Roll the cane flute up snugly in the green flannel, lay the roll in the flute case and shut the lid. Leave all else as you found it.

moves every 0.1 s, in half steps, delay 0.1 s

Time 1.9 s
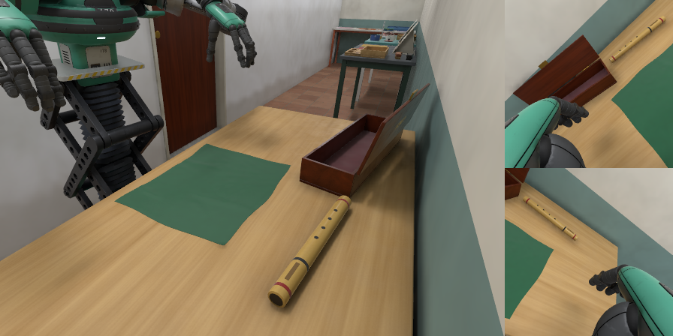C528 R420528361500600500582500443096t515488623i521606624m504606625r487607622l472604602e322452393 L484530457501600500417500555096t515512623i521394624m504394625r487393622l472396602e481511550

hold
B502499502
B508497506
B516493511
B524490516
B530488521
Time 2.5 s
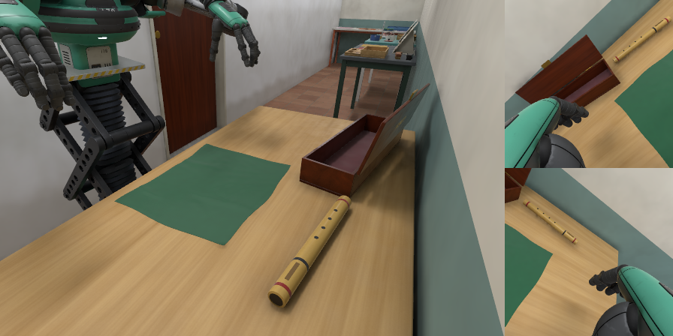C528 R424528360500600500583499445096t515488623i521606624m504606625r487607622l472604602e326452389 L486530457501600500416501554096t515512623i521394624m504394625r487393622l472396602e482511548

B534487524
B536485526
B537485526
B536486526
R500500500 B533487523
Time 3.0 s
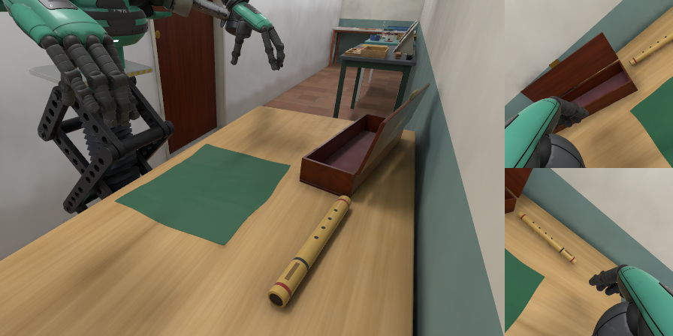C528 R452528347500600500588500453096t515488623i521606624m504606625r487607622l472604602e348452369 L503530450501600500411500545096t515512623i521394624m504394625r487393622l472396602e489511542

B528488520
L497498503 B522491515
B514494510
hold
hold
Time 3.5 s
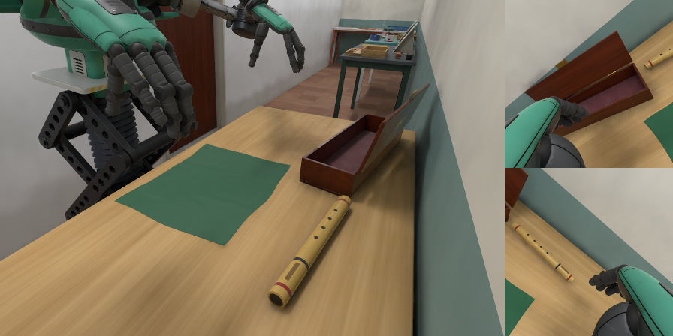C528 R469529341500600500591500458096t515488623i521606624m504606625r487607622l472604602e365452356 L514530446500600501408500540096t515512623i521394624m504394625r487393622l472396602e495511537

hold
hold
hold
hold
hold
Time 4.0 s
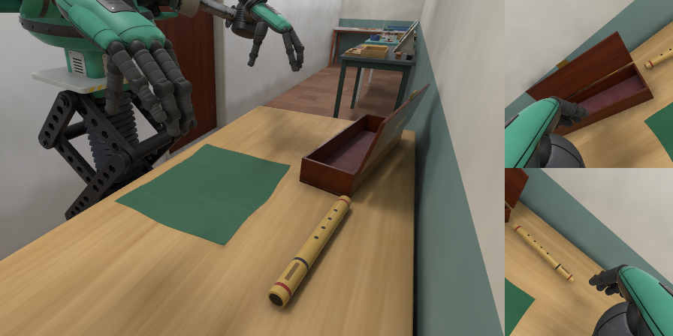C528 R468529341500600500591500458096t515488623i521606624m504606625r487607622l472604602e365452355 L514530447501600500408500540096t515512623i521394624m504394625r487393622l472396602e494511537

hold
R507508493502500490500t500502501i500498501m500497500r500497500l500498501 L498504513t500498501i500502501m500503500r500503500l500502501
R519518485500500480500t500508501i500492501m500492500r500492500l500494503 L501512524500502500500t500492501i500508501m500508500r500508500l500506503
R527528477501500472500t500511501i500489501m500488500r500488500l500492504 L502516531500504500500t500489501i500511501m500512500r500512500l500508504
R530532474504498466500t500512500i500487500m500488500r500488500 L503518535500504500500t500488500i500513500m500512500r500512500
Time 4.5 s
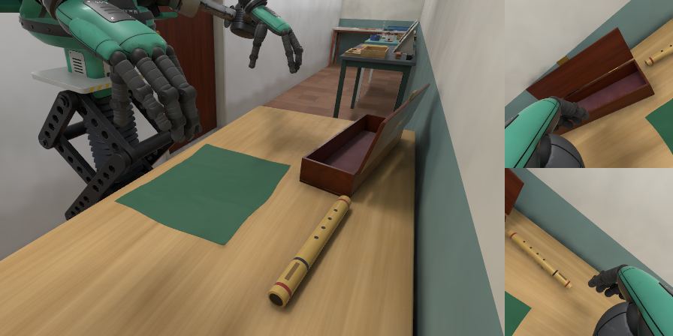C528 R471531339510600500591491459092t515493624i521600626m504601625r488601622l472600604e365455354 L514532450501600500409500541092t515507624i521400626m504399625r488399622l472400604e493511540

R532534472504498463500t500512500i500489500m500488500r500488500l501495502 L501520538500504500500t500488500i500511500m500512500r500512500l500504502
R533532474501500463500t500513500i500488500m500488500r500488500l501493503 L501520538t500488500i500512500m500512500r500512500l501507503
R535534473501500463500t500507500i500489500m500488500r500489500l500488503 L502520540499504501500t500486500i500512500m500512500r500512500l501512503
R536536474502500465500t500506500i500496500m500495500r500495500 L502520540t500487500i500511500m500512500r500512500l500516502
R536534480502500465500t500504500i500497500m500496500r500496500 L502522540500504500500t500489500i500510500m500511500r500510500l500513500
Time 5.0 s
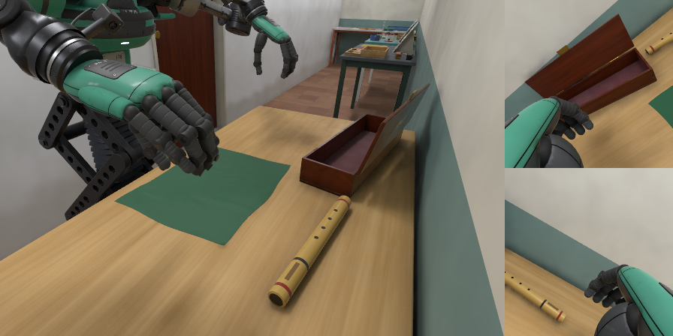C528 R480539332539592503585466459058t515510624i521582625m504583625r488584622l473590609e360479348 L514537460501600500410501544057t515490624i521418625m504417625r488417622l473410609e488511554

R539534485502500465500t500501500i500499500m500499500l500497500 L502522540t500493499i500504499m500502499r500506500l500507499
R544536491502502479500t500508500i500494500m500497500 L503522538500502500500t500502500i500502500m500501500r500501500l500500499
R554538498502504496500t500501500i500499500m500499500l500499500 L502524537500504500500t500499500i500501500m500502500r500501500l500502500
R565536513500506514500t500507500i500496500m500497500 L502524537t501490499i500507500m500505500r500501500
R570536524499508528500t500498500i500502500m500501500 L503526538500504503500t500499500i500501500m500501500
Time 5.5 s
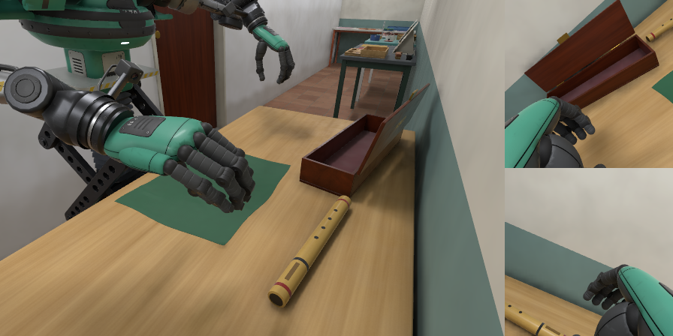C528 R492548329558581505575449457047t515516624i521577626m504579625r488580622l472582610e364507350 L514543470501600500412501547041t515481624i521426625m504425625r488425622l473422609e480507566

R573534533499508534500m500501500 L502526537t500494499i500503499m500502499
R573536538498508535500t500497500m500501500 L502526537500502500500t499504501i500497500m500499500
R571536537498510535500 L501526535500504500500
R571536537498510535500 L502526537
R571536537501510535500 L502526537500502500500
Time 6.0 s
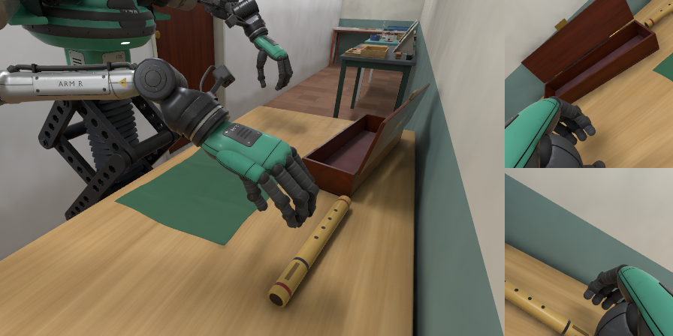C528 R511559337532595501583473452050t515515624i521579626m504579625r488580622l472582610e390522354 L515550480500600500413500550034t515477624i521428625m504427625r488427622l473425609e473500575

R568536537499510534500 L502526534499502499500
R563534534498508532500 L502524531500504500500
R552528528498506527500 L501518527
R528516515498504516500 L500510517
R507506504
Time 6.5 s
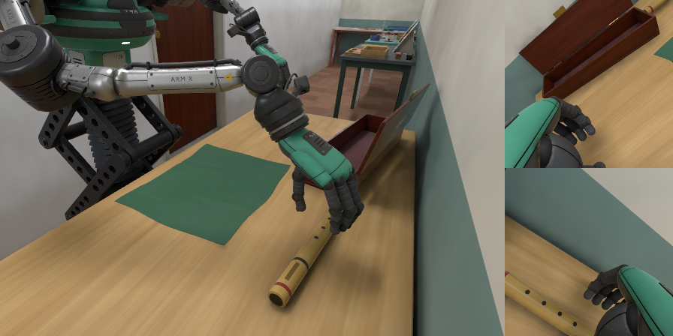C528 R528569346502600500584498445050t515514624i521579626m504579625r488580622l472582610e421522366 L516557489500600500415500552036t515478625i521427625m504427625r488427622l473425609e467493581

hold
hold
hold
hold
R497526497500502500500
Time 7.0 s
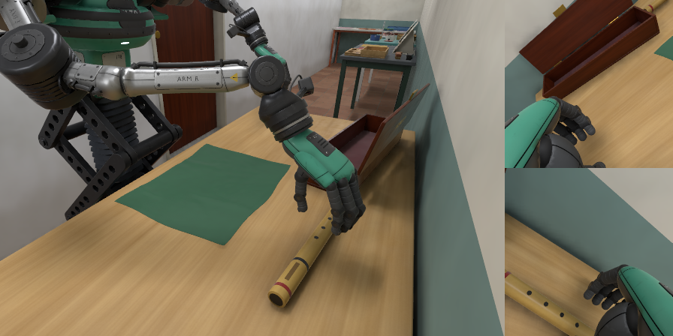C528 R529570347500600500583500445050t515514624i521579626m504579625r488580622l472582610e423522368 L515557489500600501415500552036t515478625i521427625m504427625r488427622l473425609e466492581

R493552493 L500500500
R493556496
R499542499
R500530503
R499520501
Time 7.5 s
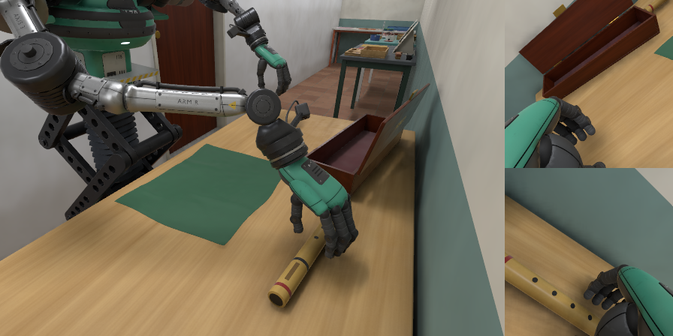C528 R528581346500600500583500444050t515514624i521579626m504579625r488580622l472582610e423525370 L516557489500600501415500552036t515478625i521427625m504427625r488427622l473425609e466492581

hold
R499502499
hold
hold
Rt500503500i500497500m500497500r500497500l500499500
Rt500509500i500491500m500491500r500492500l500493500
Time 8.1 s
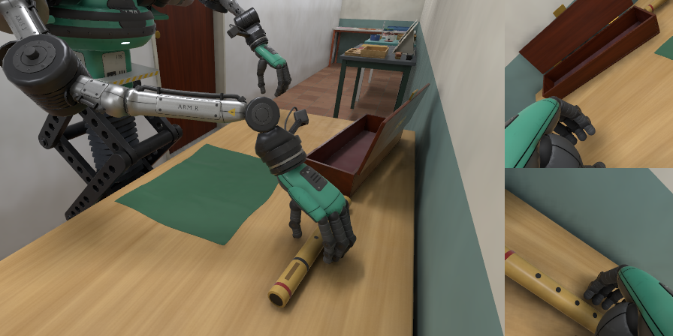C528 R528583346500600500583500444050t515514624i521579626m504579625r488580622l472582610e423526371 L516557489500600501415500552036t515478625i521427625m504427625r488427622l473425609e466492581

Rt500512500i500488500m500488500r500488500l500490500
Rt500511500i500487500m500488500r500488500l500490500
Rt500510500m500489500r500489500l500490500
Rt500505500i500494500m500495500r500495500
Rt500502499i500498499m500500499r500497500l501493500
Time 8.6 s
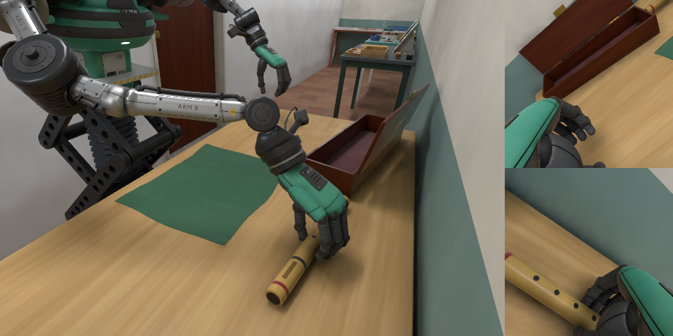C528 R528583346500600500583500444024t515526625i521565626m504565626r487565622l472568610e423526371 L516557489500600500415500552036t515478625i521427625m504427625r488427622l473425609e466492581

R500500500t501509497i500496498m500500498l501495499
Rt501515496i500494498m500498499r500498499
Rt501515496i500493498m500497499r500497499
Ri499491498m500496499l500499500
Rl500499500
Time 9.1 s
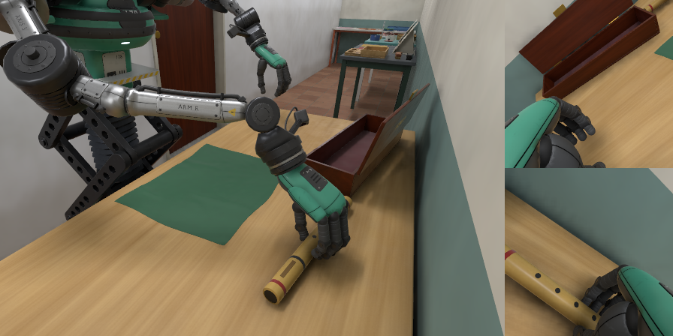C528 R528583346500600500583500444023t516527624i521565626m504565625r487564622l473562609e423526371 L516557489500600501415500552036t515478625i521427625m504427625r488427622l473425609e466492581

R500496500m500496499
R500486500e500490492
R500474500
R500460500
R500448503
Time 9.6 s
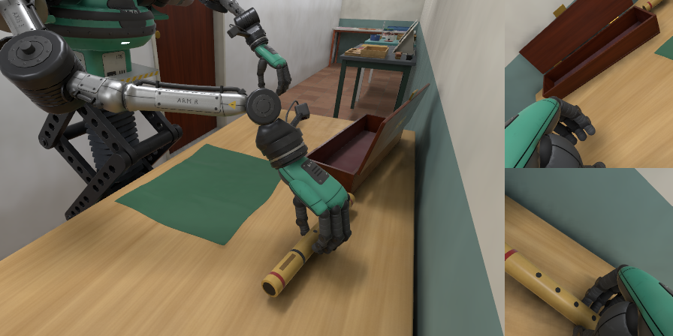C528 R528579346500600500583500444023t516527624i520565626m504565625r487563622l473561609e423524369 L516557489500600501415500552036t515478625i521427625m504427625r488427622l473425609e466492581

R500424500t499514497
R500402500
R497394511
R494398525
R489412549501498501500
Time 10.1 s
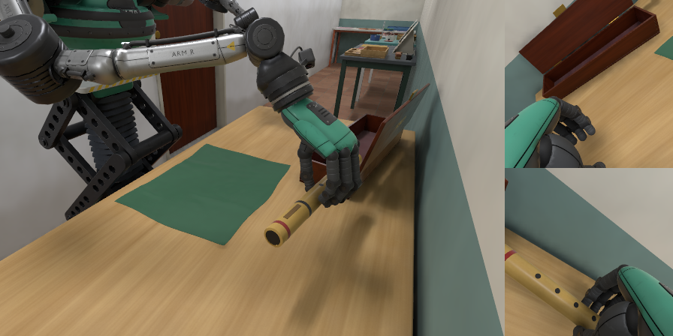C528 R527556348501600500583499444023t516527625i520565626m504564625r487563622l473561609e422519365 L516557489500600501415500552036t515478625i521427625m504427625r488427622l473425609e466492581

R484424570501494501500e499484490
R481438584501492501500e499488493
R479444591501494501500
R479448594500494500500
R478452596500492500500
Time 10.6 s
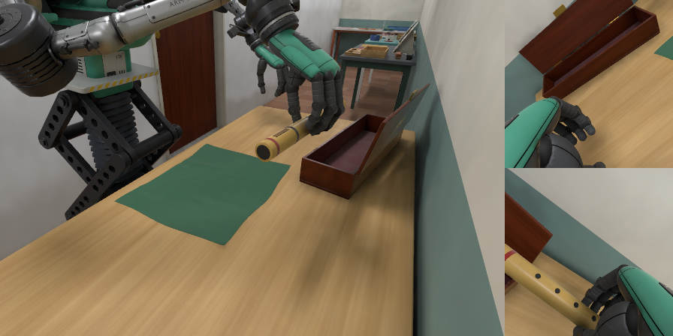C528 R523537368501600500585499448023t516527625i520565626m504564625r487563622l473561609e422515363 L516557489500600501415500552036t515478625i521427625m504427625r488427622l473425609e466492581

R479472600501492501500t498514496
R478496601501492501500
R478526599501494501500
R479548591501494501500
R480560589501494501500e502530520
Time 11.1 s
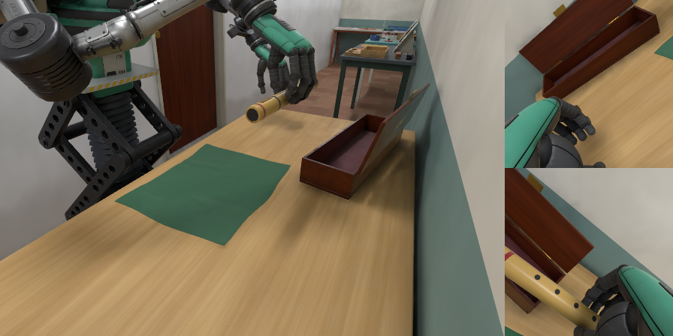C528 R517535392501600499588499453023t515526625i520564626m504564625r487564622l473561609e425518367 L516557489500600501415500552036t515478625i521427625m504427625r488427622l473425609e466492581

R480562586501494501500
R480564583501494501500
R481562582500494500500
R481558576500494500500
R484548562
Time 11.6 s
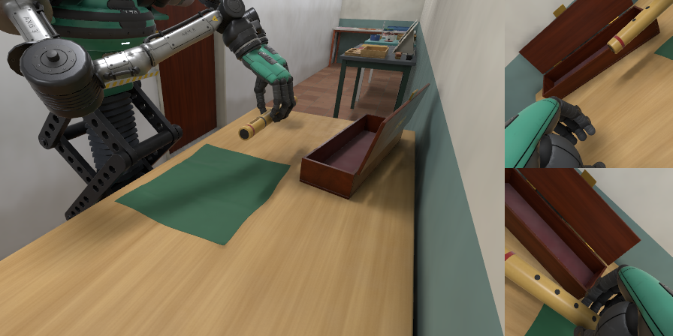C528 R512554417500600500591500459023t515526624i520564626m504564625r487564622l473561609e425527374 L516557489500600501415500552036t515478625i521427625m504427625r488427622l473425609e466492581

R492526535500498500500
R497508511501498499500
hold
hold
R500498500
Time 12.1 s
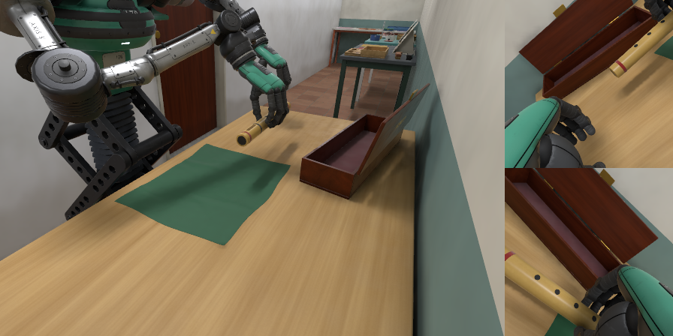C528 R510559424500600500592500460023t515526624i520564626m504564625r487564622l473561609e425531377 L516557489500600500415500552036t515478625i521427625m504427625r488427622l473425609e466492581

hold
hold
R500498500
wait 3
B498498499
B493491497
B485482495
B478475492
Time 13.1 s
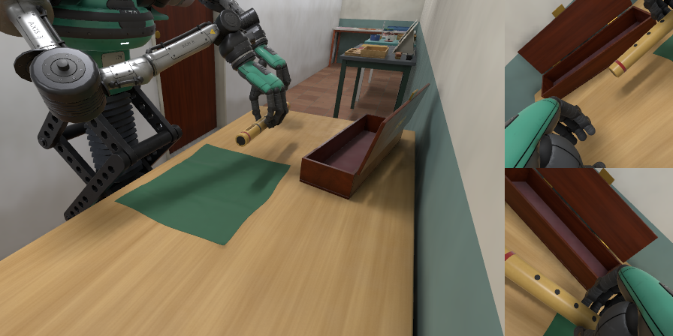C528 R510559423500600500592500460023t515526624i520564626m504564625r487564622l473561609e423531377 L515558489500600500415500552036t515478625i521427625m504427625r488427622l473425609e465492580

B472469490
B469465489
B469465489
B472468489
B476472491
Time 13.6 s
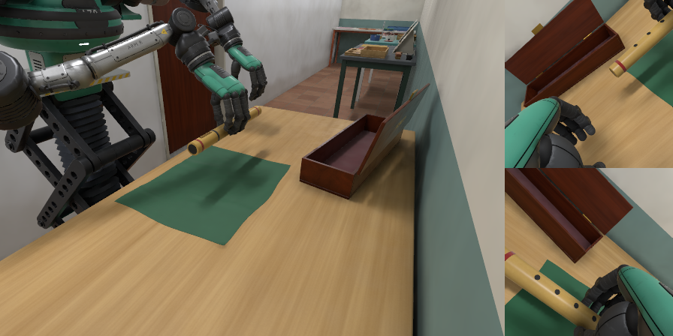C528 R486558409501600500590500456023t515526624i520564626m504564625r487564622l473561609e399531367 L494557474500600501417500556036t515478625i521427625m504427625r488427622l473425609e448492568

R504500502499500501500 B482479493
B489488496
L506502503499500501500
hold
R506502503
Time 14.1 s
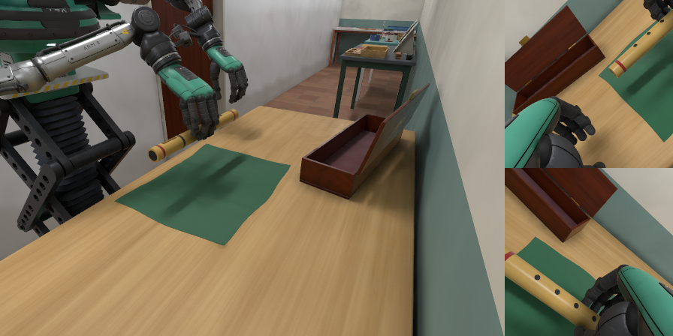C528 R473558402500600500589500455023t515526624i520564626m504564625r487564622l473561609e386531361 L482557467500600500418500557036t515478625i521427625m504427625r488427622l473425609e439492562

hold
hold
hold
hold
hold
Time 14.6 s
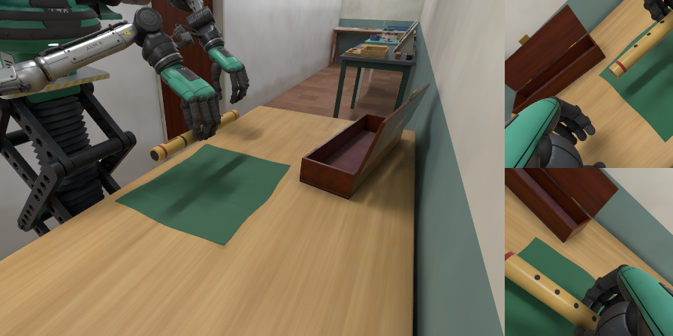C528 R473558402500600500589500455023t515526624i520564626m504564625r487564622l473561609e386531362 L483557467500600500418500557036t515478625i521427625m504427625r488427622l473425609e439492562

R499526499500498500500
R496554496
R493576493500498500500
R495580491500496500500
R496572496
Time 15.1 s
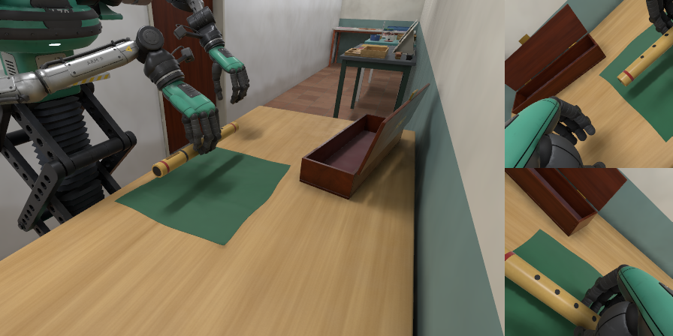C528 R473566402500600500590500455023t515526624i520564626m504564625r487564622l473561609e383534362 L483557467500600500418500557036t515478625i521427625m504427625r488427622l473425609e439492562

R499554499
R500536500
R499520501e499500499
R499508501
Rt500515496i501492498m500498500
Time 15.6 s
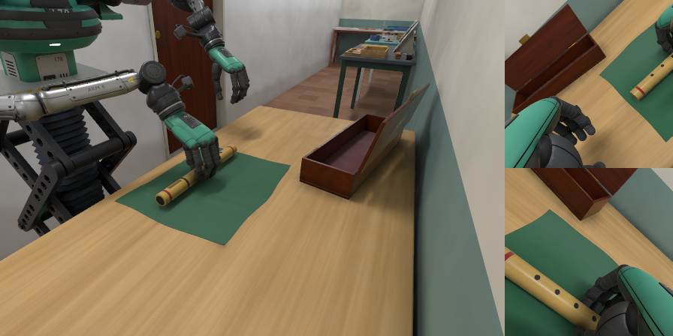C528 R472582401499600500590500457023t515526624i520564626m504564625r487564622l473561609e380537363 L483557467500600500418500557036t515478625i521427625m504427625r488427622l473425609e439492562

hold
hold
hold
hold
R499500499
hold
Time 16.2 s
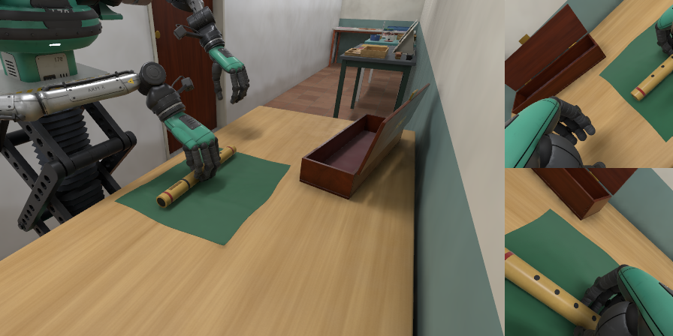C528 R472583401500600500590500457023t515527624i522564626m504565626r487564622l473561609e380537363 L483557467500600500418500557036t515478625i521427625m504427625r488427622l473425609e439492562

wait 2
Rt500507498i500496499m500498499r500498499
Rt500499500i500499500m500499500r500499500
Ri500501500m500501500r500501500l500501500
Rt500499500i500502500m500502500r500502500l500502500
Rt500499500i500503500m500503500r500503500l500503500
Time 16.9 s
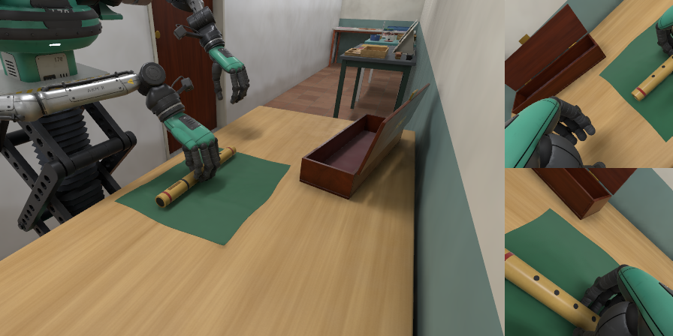C528 R472583401500600500590500457026t515524625i522565626m504565626r487564622l473561609e380537363 L483557467500600500418500557036t515478625i521427625m504427625r488427622l473425609e439492562

Rt500498500i500503500m500504500r500503500l500504500
Rt500494500i500508500m500508500r500509500l500511500
Rt500496500i499506500l500511500
Rm500504500l500509500
Rr500501499
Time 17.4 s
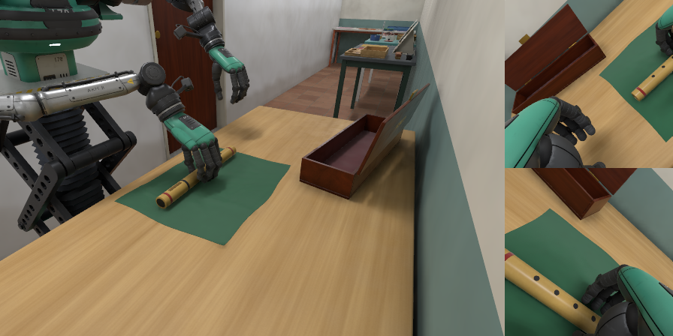C528 R472583401500600500590500457036t515521625i522571626m504572626r487571622l473570609e380537363 L483557467500600500418500557036t515478625i521427625m504427625r488427622l473425609e439492562

hold
hold
R500490500 L495502489
R500472500 L487508469
R496452498 L479516446
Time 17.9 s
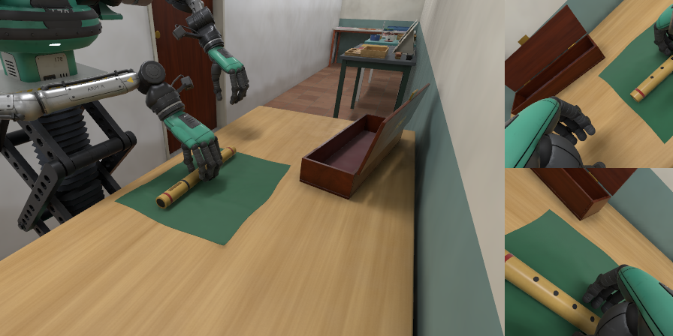C528 R472581401500600500590500457039t515519625i521574626m503574626r487574621l473576609e380537363 L482558466500600500418500557036t515478625i521427625m504427625r488427622l473425609e440493562

R489436491 L473522431
R469444479500496500500 L471524423
R437470463500492500500 L468524420
R416494450501490501500e417484439 L468522420
R409504446501488501500e405476438 L468522420
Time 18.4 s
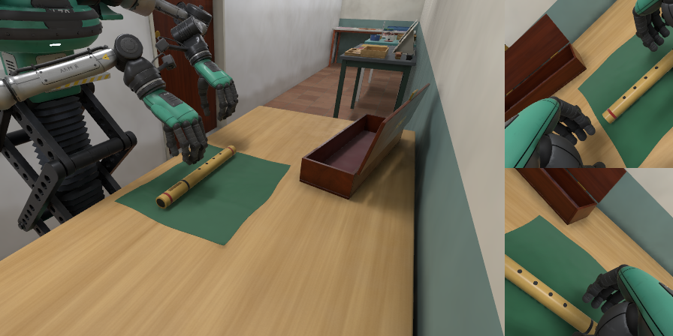C528 R463569395500600500592500460039t515520625i521574626m503574626r487574621l473576609e374534356 L475564446499600500418500557036t515478625i521427625m504427625r488427622l473425609e448513548

R418512451500490500500e408474450 L473530434
R434522463500492500500 L481542457
R458522476 L489538477
R482512490500498503500
L500504500
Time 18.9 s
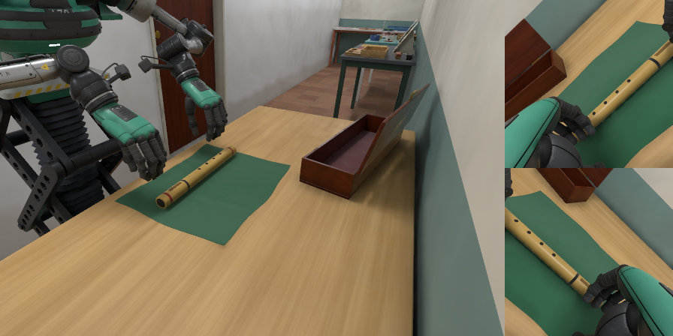C528 R446573385500600500594499467039t515520625i521574626m503574626r487574621l473576609e352528344 L470573433500600500418500557036t515478625i521427625m504427625r488427622l473425609e451526534

hold
L500500500
R499512501t500502500i500499500m501498500r500499500l500499500 L501512501
R498534504 L504534502e497500503
R500546506 L506546503
